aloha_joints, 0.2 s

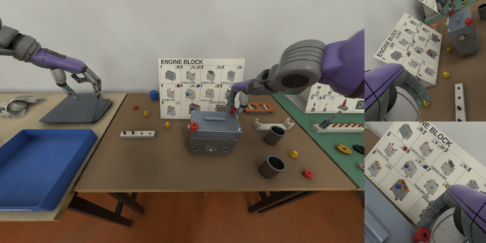R joints 157 55 -131 118 72 -47 58, 533 -192 978, 1 2 -100, 98 22 2, 19, tips 14 28 124, 23 61 125, 6 63 125, -10 43 56. L joints 127 67 -82 83 116 -77 -44, 536 322 1042, 0 0 -100, -50 86 0, 38, tips 15 -21 124, 23 -73 126, 7 -74 125, -10 -40 66. Torso joints 382. Base. Head 0 45. Camera 182 0 1264, 71 0 -71, 0 -100 0
[2.211, 1.170, -1.435, 1.441, 2.032, -1.348, -0.760, 0.39, 0.015, -0.021, 0.124, 0.023, -0.073, 0.126, 0.007, -0.074, 0.125, -0.010, -0.040, 0.066, 2.747, 0.965, -2.292, 2.056, 1.258, -0.813, 1.005, 0.20, 0.014, 0.028, 0.124, 0.023, 0.061, 0.125, 0.006, 0.063, 0.125, -0.010, 0.043, 0.056, 0.382, 0.000, 0.000, 0.000, 0.000, 0.785]

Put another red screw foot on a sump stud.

[2.212, 1.168, -1.434, 1.437, 2.033, -1.350, -0.761, 0.39, 0.015, -0.021, 0.124, 0.023, -0.073, 0.126, 0.007, -0.074, 0.125, -0.010, -0.040, 0.065, 2.609, 0.896, -2.115, 2.092, 1.098, -1.178, 1.520, 0.04, 0.018, 0.041, 0.121, 0.022, 0.056, 0.124, 0.006, 0.057, 0.123, -0.010, 0.043, 0.056, 0.382, 0.000, 0.000, 0.000, 0.000, 0.783]
